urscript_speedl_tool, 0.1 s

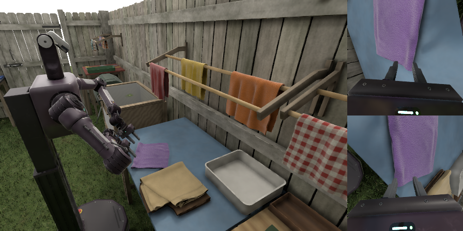R -274 746 921, 58 81 3, 81 -58 4, 40. L -282 746 1112, 58 81 2, -81 58 -4, 38. Base. Camera 811, 0 44 90, 100 1 0

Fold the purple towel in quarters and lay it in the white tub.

speedl(in_tool([-0.002, 0.008, -0.002, 0.00, 0.00, 0.00]), a=5) # right
rq_move(162) # right
speedl(in_tool([0.002, 0.000, -0.009, 0.00, 0.00, 0.00]), a=5) # left
rq_move(161) # left
set_base([0.000, 0.000, 0.00])
